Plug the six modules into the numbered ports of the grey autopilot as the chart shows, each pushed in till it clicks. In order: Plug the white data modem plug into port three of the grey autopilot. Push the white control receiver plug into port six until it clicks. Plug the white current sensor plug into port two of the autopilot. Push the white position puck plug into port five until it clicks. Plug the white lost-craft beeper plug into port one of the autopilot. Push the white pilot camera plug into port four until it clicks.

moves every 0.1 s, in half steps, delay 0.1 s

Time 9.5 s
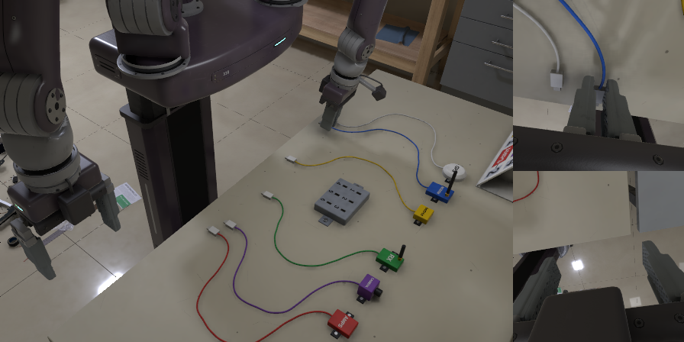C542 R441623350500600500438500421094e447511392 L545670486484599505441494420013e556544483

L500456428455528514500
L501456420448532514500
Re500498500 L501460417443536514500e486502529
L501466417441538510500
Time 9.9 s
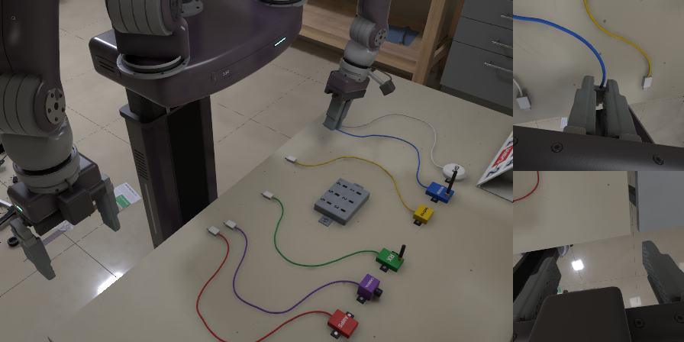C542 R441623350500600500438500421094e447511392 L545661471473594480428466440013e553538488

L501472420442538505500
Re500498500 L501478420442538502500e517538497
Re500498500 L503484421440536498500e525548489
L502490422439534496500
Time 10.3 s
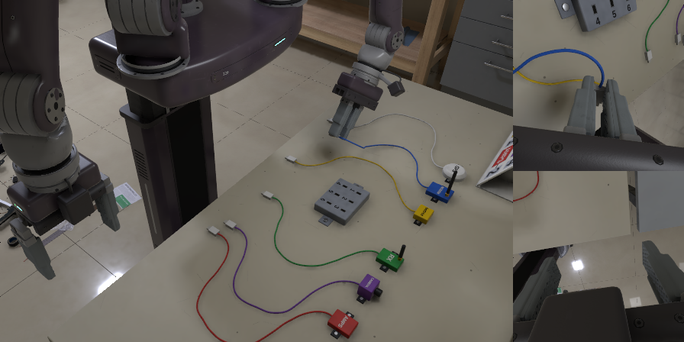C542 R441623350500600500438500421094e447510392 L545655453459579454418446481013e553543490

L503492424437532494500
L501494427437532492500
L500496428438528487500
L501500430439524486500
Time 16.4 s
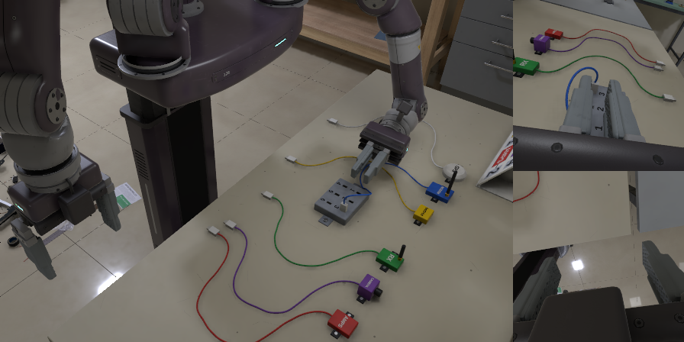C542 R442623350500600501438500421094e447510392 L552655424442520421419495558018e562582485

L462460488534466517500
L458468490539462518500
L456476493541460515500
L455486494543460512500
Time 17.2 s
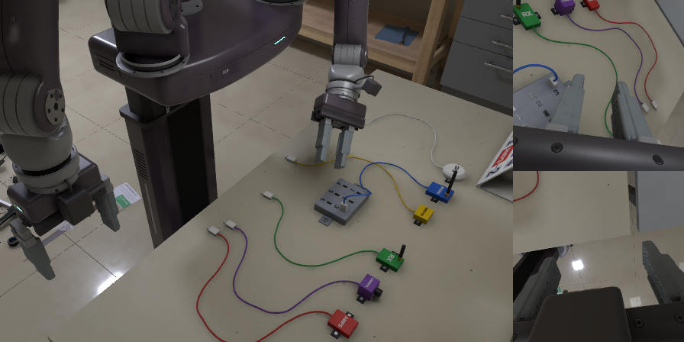C542 R441623350500600500438500421094e447511392 L535646420482561423407463492033e535544481

L455528512549466501500
L456532513550466502500
L453534513555472503500
L448536517559484503500
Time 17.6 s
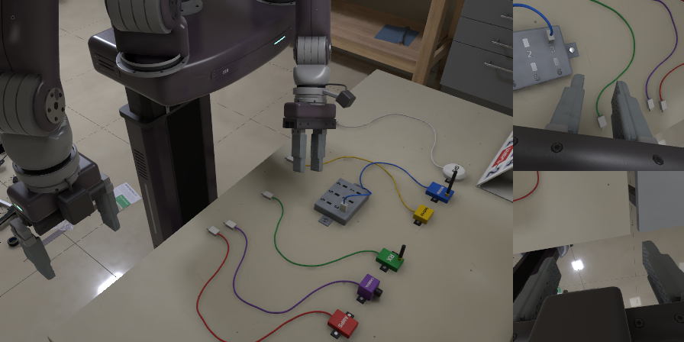C542 R441623350500600500438500421094e448510393 L524652422499585448415472456033e521538477

L454532519558488505500
Re500502500 L464530519554486507500e482502401
L472530519549482511500
L470522518537476517500
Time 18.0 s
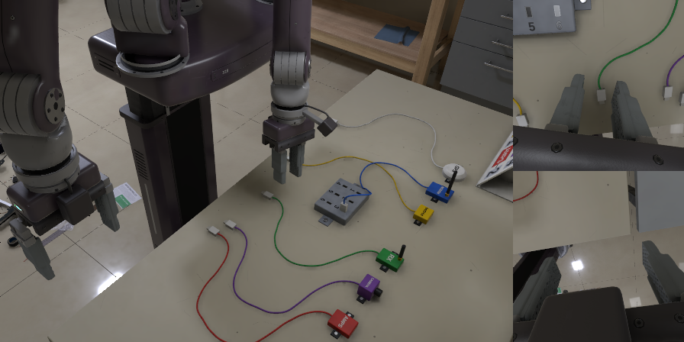C542 R441624350500600500438500421094e448510393 L515659425501599487422493438033e515537458

L478520514526468516500
L481524509517470514500
L486524502512478511500
L493518500505488506500
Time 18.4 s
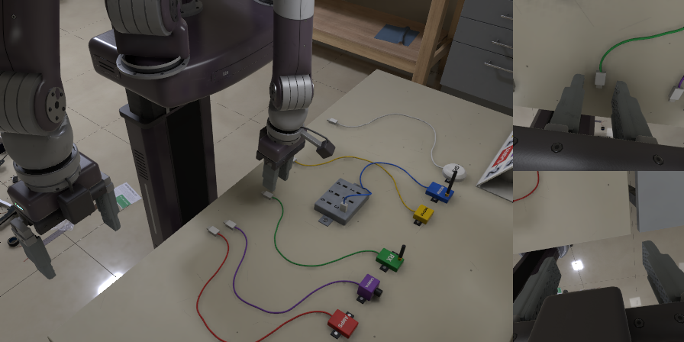C542 R441623350500600500438500421094e448510393 L509665428489599508437500423033e515544452

L497512500
L500506503
L500502503500500500500
L500498503
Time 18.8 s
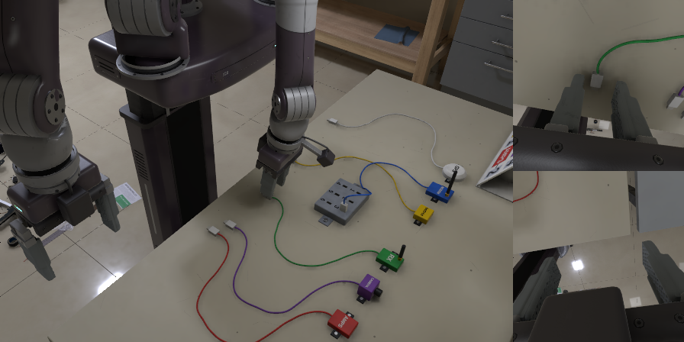C542 R441623350500600500438500421094e448510393 L508668427486599510441500419033e516548451

hold
L500500503500500500496
L500508503
L500518503499500502497
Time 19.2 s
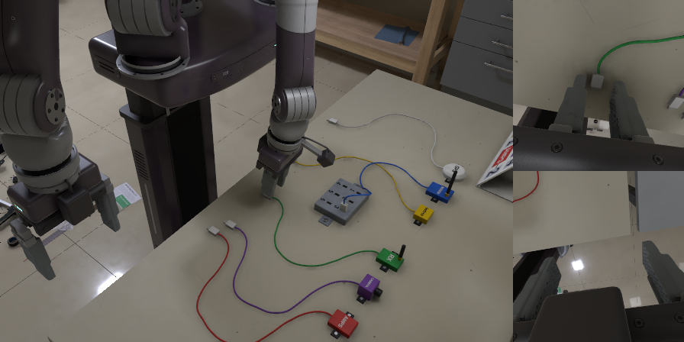C542 R441623350500600500438500421094e448510393 L508668428486598511441500419029e516548450

L499526504
L501528506
L500522503
L500516503
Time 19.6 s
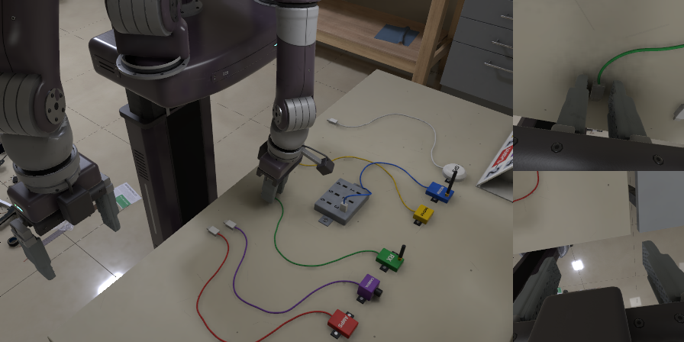C542 R441623350500600500438500421094e448510393 L508674428485598510441500419025e516553449

L500510503
hold
L500500500498500499475
hold
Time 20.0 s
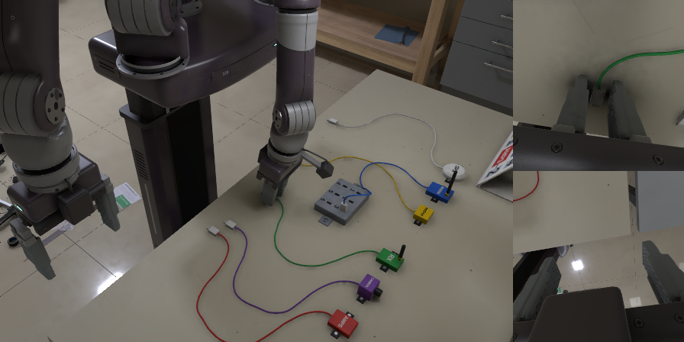C542 R441623350500600500438500421094e448510393 L508675428486598510441500419025e516555449

hold
hold
hold
hold
L500500503
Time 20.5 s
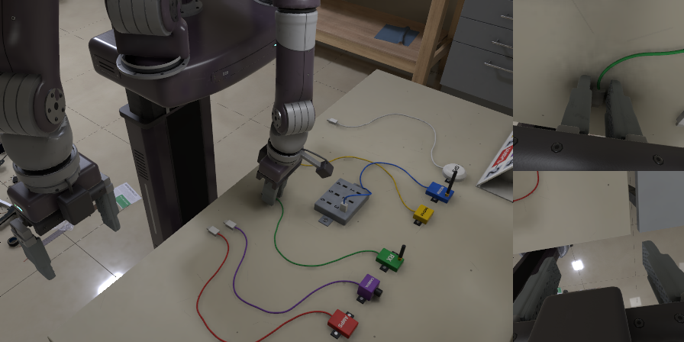C542 R441623350500600500438500421094e448511393 L508675428486599510441500419013e516555449

hold
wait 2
L500492503
L502482504498502499500
L506470502496510495500
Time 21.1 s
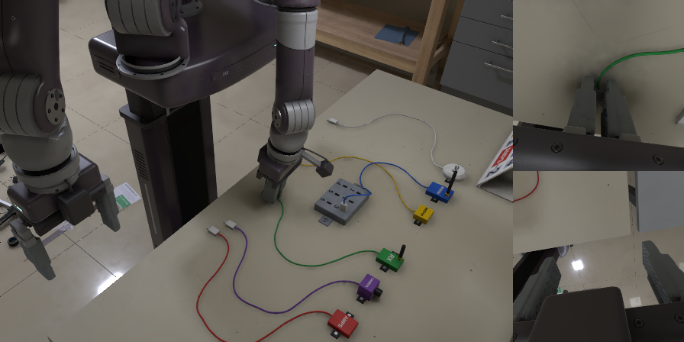C542 R441623350500600500438500421094e448510393 L508674428486599510441500419013e516554449

L510462500491518491500
L515460496481528486500
L517460490473532483500
L517460487466526485500
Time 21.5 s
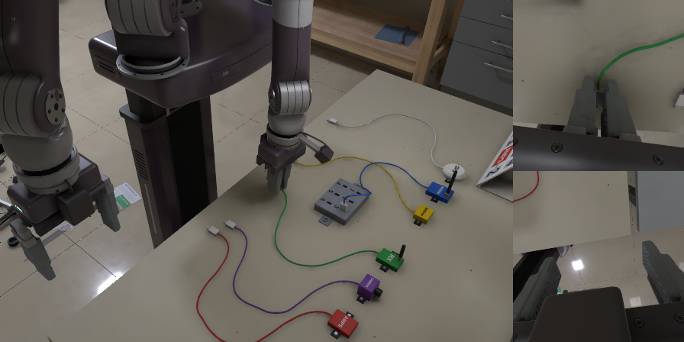C542 R441623350500600501438500421094e448510393 L511667427495600500429497430013e515546452

L515460486461514492500
Re498498499 L515460486459510495500e504484584
Re500498497 L515466489466508495500e505506602
Re500498497 L518478496475506497500e506516588
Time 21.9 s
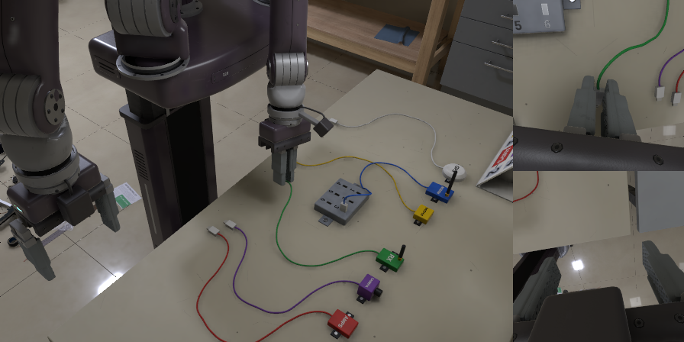C542 R441624350500600501438501421094e448510393 L514658423500596473421484441013e514539464

L518484498481502496500e508506547
L512484497483504500500e505496521
Re498500496 L508484496482506502500e508488506
L510484497482506502500e509490504
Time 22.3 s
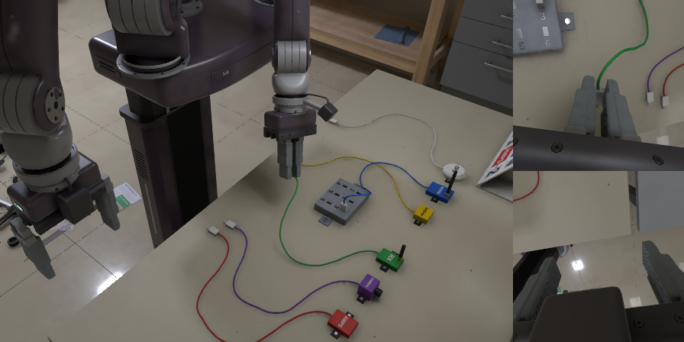C542 R441623350500600500438500421094e447510392 L517655422501591459418477447013e515540477

Re503504507 L512480497480506498500e510490507
L523476492468516497500e522494501
Re502504504 L529472487456530496500e543502489
L532476483452538495500e563516474
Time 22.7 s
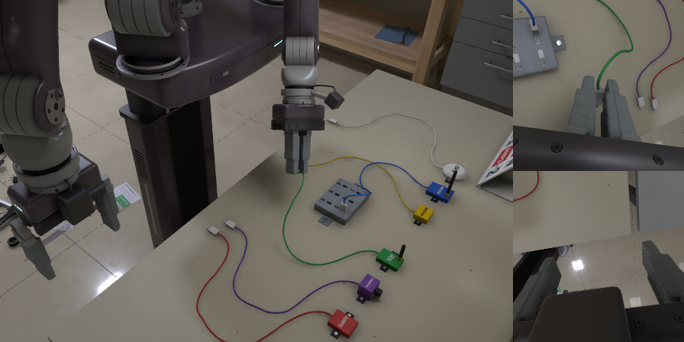C542 R441623350500600500438500421094e448510392 L521650420497581441413468461013e518538477

L532486486451542497500e579538476
L533494489451544497500
L531502495452544495500
L532508501453544491500
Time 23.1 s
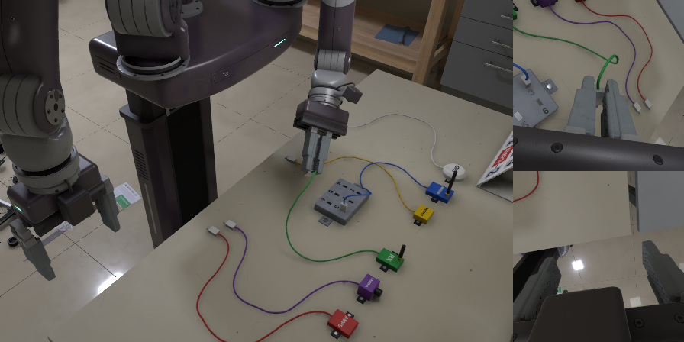C542 R441624350500600500438500421094e447510392 L527648417477556421406465503013e534545474

L531512505451544489500
L529518508452544488500
L527526510455542487500
L522534511462536488500
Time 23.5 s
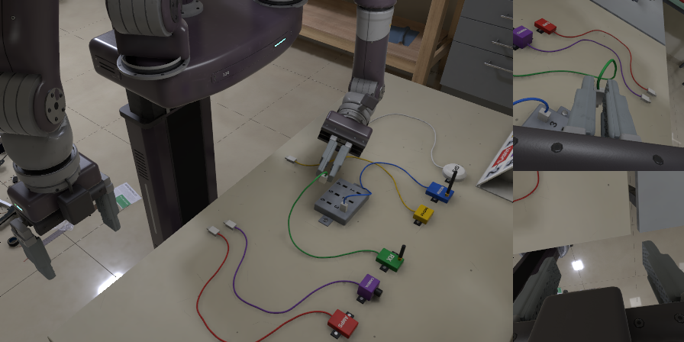C542 R441623350500600500438500421094e447510392 L534651417453530417412481543013e550564476

L518540513469528488500
L512540511480518490500
L506538509489510492500
L502528504496506495500
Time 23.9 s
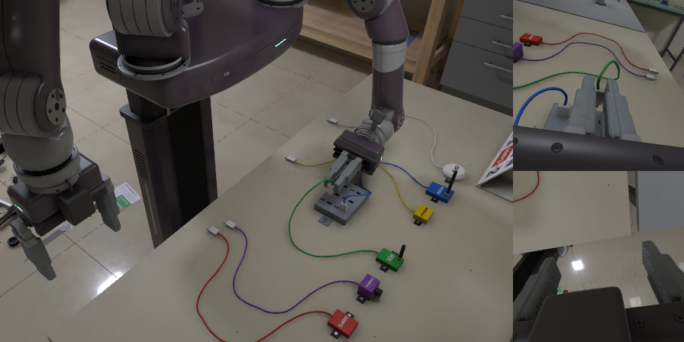C542 R441623350500600500438500421094e447510392 L538659419439517423421498562013e558583477

L500518503
L499510502500500500500
hold
hold
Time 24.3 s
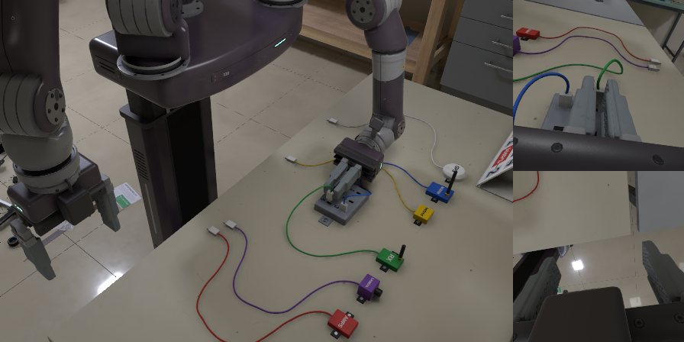C542 R441623350500600500438500421094e447510392 L538663419438517423422500563013e558588477

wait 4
L499496504
hold
hold
hold
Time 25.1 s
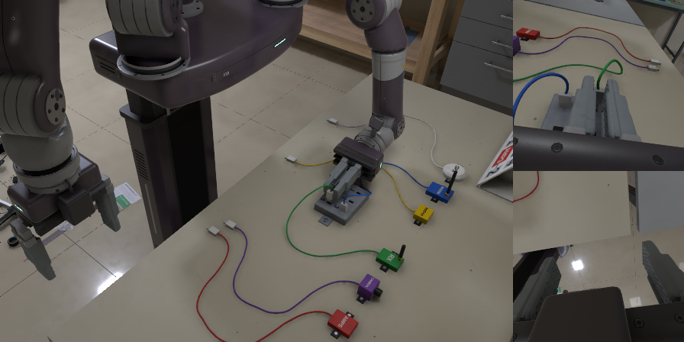C542 R441623350500600500438500421094e447510392 L538663419438517423422500563013e558588477

L500502503
L502504504
L502506504
L500506503
L499508502
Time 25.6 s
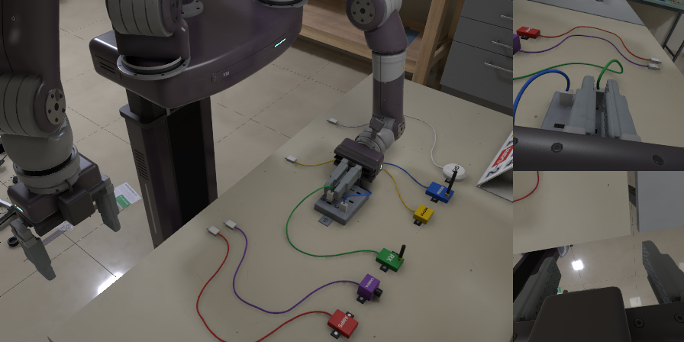C542 R441623350500600500438500421094e447510392 L538664419438517424422500563013e558589478

L499510502
L499512504
L499514504501500498500
hold
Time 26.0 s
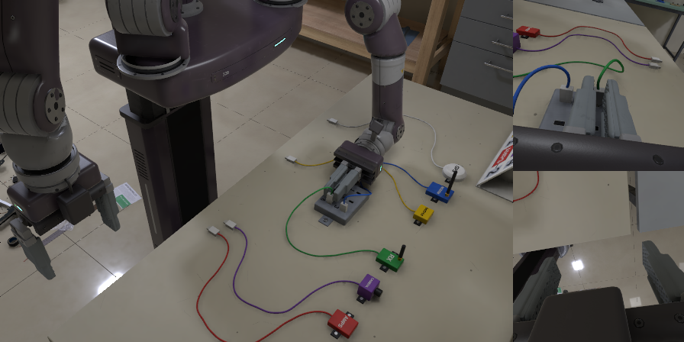C542 R441623350500600500438500421094e447510392 L538665419438516423422500563013e558591478

hold
hold
L500514503
L500516503
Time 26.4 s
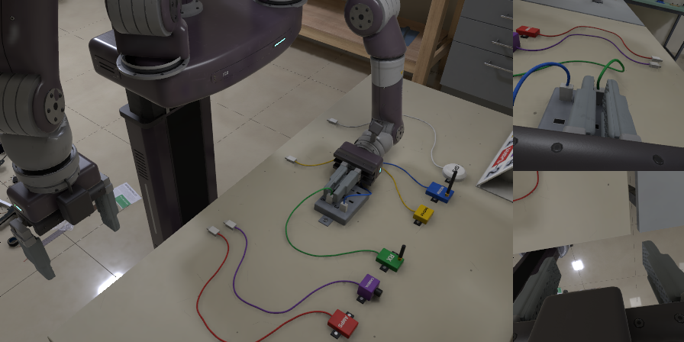C542 R441624350500600500438500421094e447510392 L538666419438515423422500563013e558592478

L500516503
L500516503
hold
L500514503
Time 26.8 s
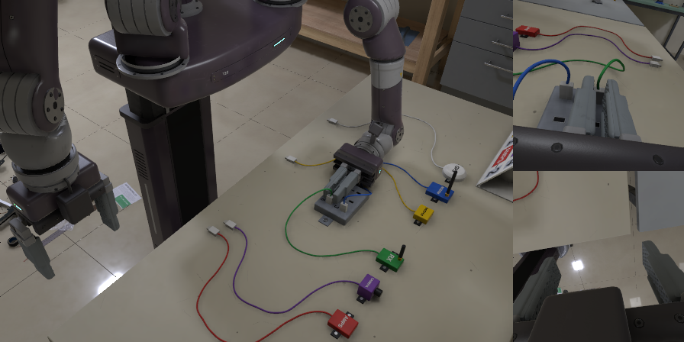C542 R441623350500600500438500421094e447510392 L538666419438514423422501563013e558593478

L500508503
L500502503
hold
hold
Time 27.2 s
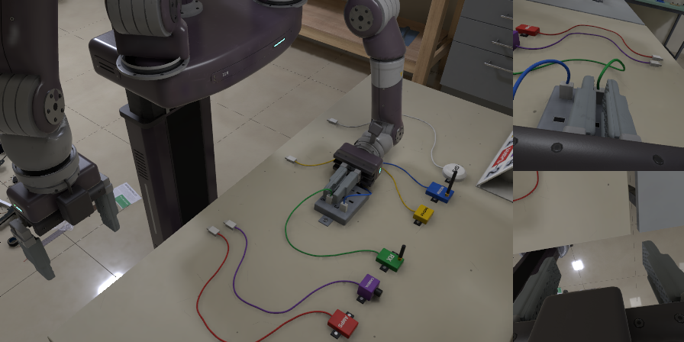C542 R441624350500600500438500421094e447511392 L538666419438516423422500563013e558592478

hold
hold
L500498503
L500494503
hold
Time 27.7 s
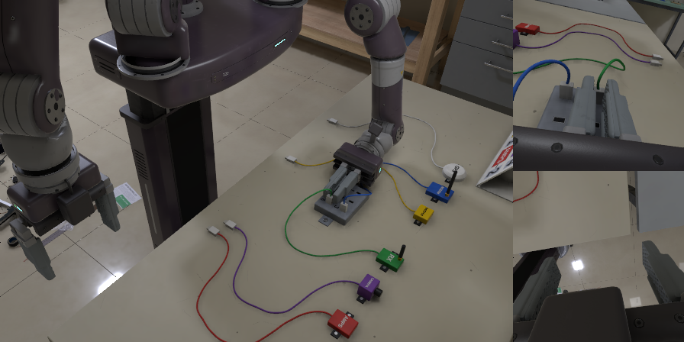C542 R441623350500600500438500421094e447510392 L538666419438517423422500563013e558591478

hold
hold
L499494504497500500510
L499494504499500502505
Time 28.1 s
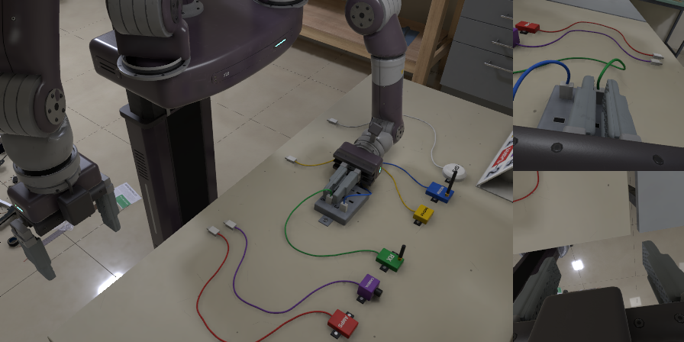C542 R441623350500600500438500421094e447510393 L538666419438518424422500563013e558591478

hold
hold
L506498509
L516496519
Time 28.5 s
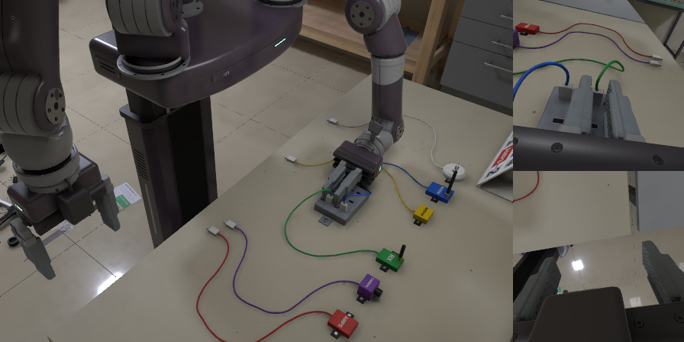C542 R441623350500600500438500421094e447510392 L538666419438517424422500563018e558590478

L525492533
L532488545
L532480545
L524466535502498501500
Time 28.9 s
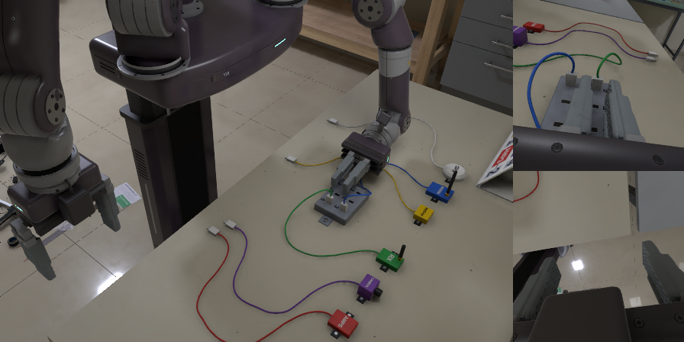C542 R441623350500600500438500421094e447510392 L544664427438517423422500563018e562589482

L505452514509494504500
L484440491517488510500
L463440473527480514515
L448448463537472517500
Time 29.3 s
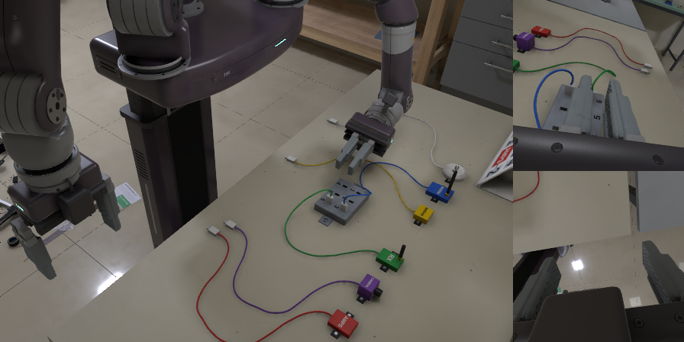C542 R441623350500600500438500421094e447510392 L544653427443522421418490556020e562577485

Re500502500 L438460456544466517500e438396456
Re500504500 L434470455549462513500e423396450
Re500504500 L432482458550460509500e402404454
L428494463551460505500
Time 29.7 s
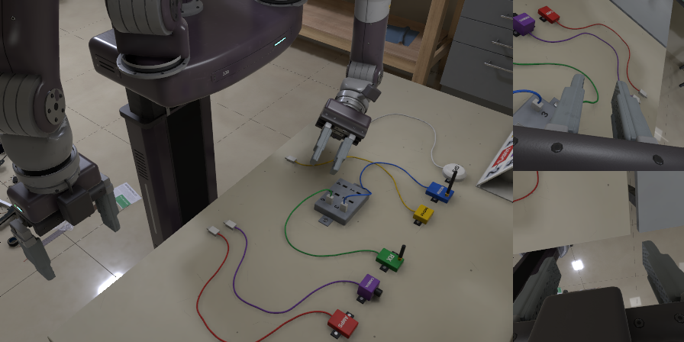C542 R441623350500600501438500421094e447511393 L531645417461545419409467525033e548555476

L426504466552458500500
L428512470550458499500
L427518475550458499500
L430524477552458500500
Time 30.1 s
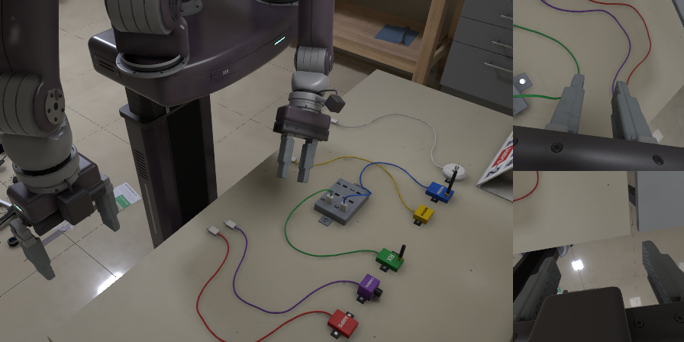C542 R441623350500600500438500421094e448511393 L515647410484573433408464482033e524540469

L427530482555464503500
Re498502499 L423532484558472505500e440508440
Re498504499 L422534486561478504500e445520419
L421538487563482501500e448546418
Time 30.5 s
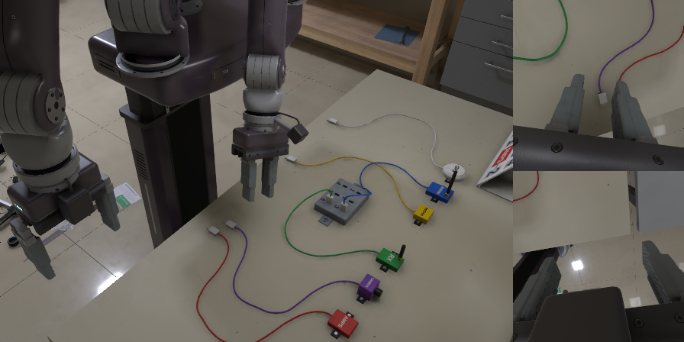C542 R441623350500600500438500421094e448511393 L499654405496594466418478448033e508539461

L425540491558480505500e456566431
L442536495547474509500
L458532500532472513500
L474530501519476514500
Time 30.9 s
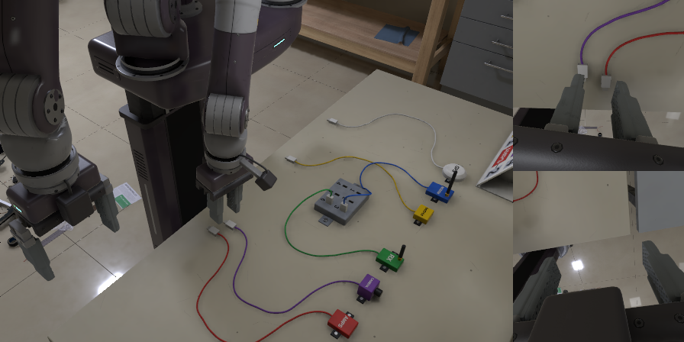C542 R441623350500600500438500421094e448511394 L483662403493600505429499430033e499551446

L488524499510484510500
L498518499504492505500
L502510501
hold
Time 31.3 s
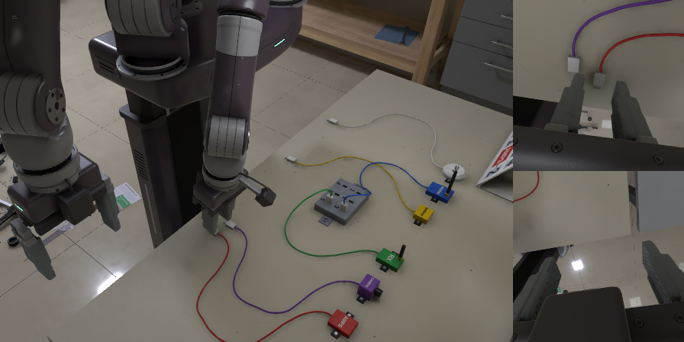C542 R441623350500600500438500421094e448511394 L481667402487598511436500423033e499560442

hold
hold
hold
L499508502500500500496
L499520502500500500492
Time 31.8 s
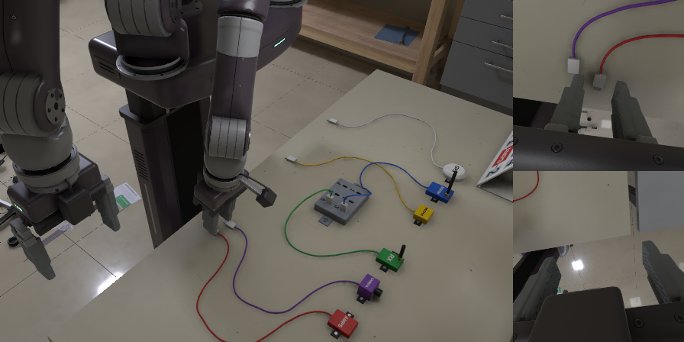C542 R441623350500600500438500421094e448511394 L481668403487599511436500423033e499560442

L499526502
L499528502
L499524502
L500518503499498502500
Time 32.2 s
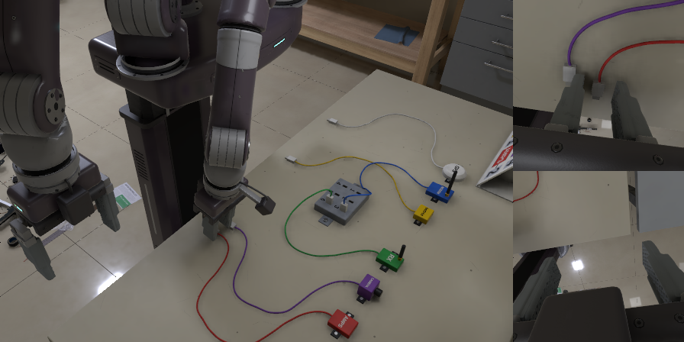C542 R441623350500600500438500421094e448511394 L480673402487598511436500423033e499565441

L500508503
L500502503
L500502503500500500475
hold
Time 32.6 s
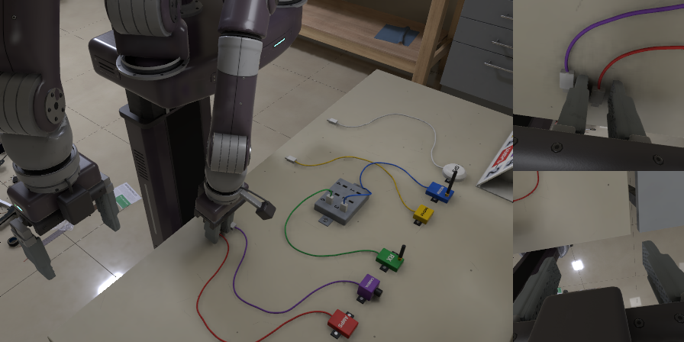C542 R441623350500600500438500421094e448511394 L480675402486598511437500422025e499567441

hold
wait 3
L500492503
L503482502498502499500
L509466501494508495500
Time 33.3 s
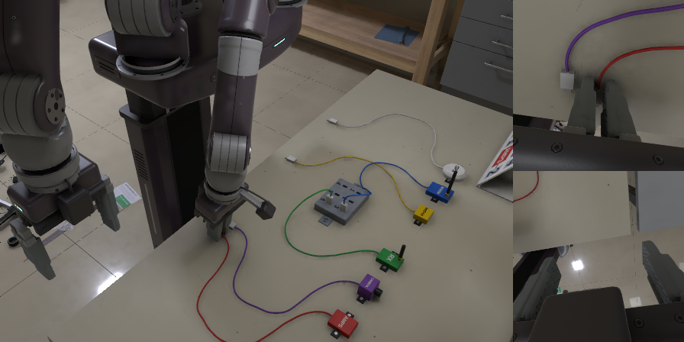C542 R441623350500600500438500421094e448511394 L480675402486598511437500422013e499566441

L519452504487514491500
L533446502477520488500
L548446502467524488500
L560442502455524490500
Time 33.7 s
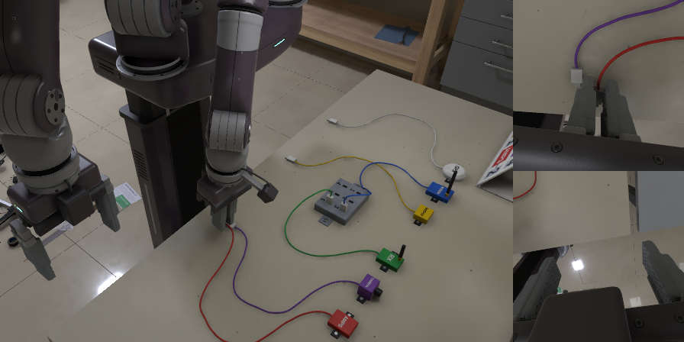C542 R441623350500600501438500421094e448511394 L485666402492600501430495429013e499555445

L566442501446520493500
Re496496492 L558454502452514495500e534458562
Re499494492 L544466504461510496500e530498581
Re499496494 L539474504465508497500e530524598
